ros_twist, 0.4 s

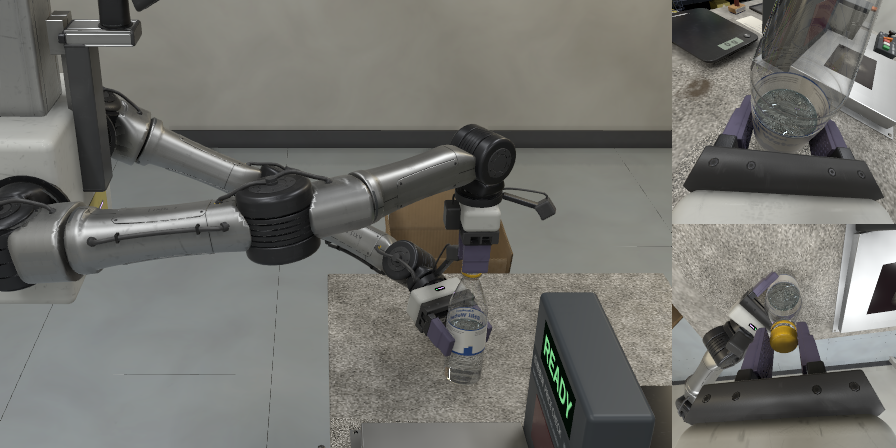R 695 -116 223, 0 0 -100, 2 -100 0, 30. L 694 -115 76, 47 -84 -27, -87 -48 0, 62. Camera 473 -1371 954, 1 88 -47, 100 -1 1

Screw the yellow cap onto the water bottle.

right_twist: {linear: {x: 0.000, y: 0.000, z: -0.011}, angular: {x: 0.00, y: 0.00, z: -0.28}}
right_gripper: {position: 0.000}
left_twist: {linear: {x: 0.000, y: 0.000, z: 0.000}, angular: {x: 0.00, y: 0.00, z: 0.00}}
left_gripper: {position: 0.060}
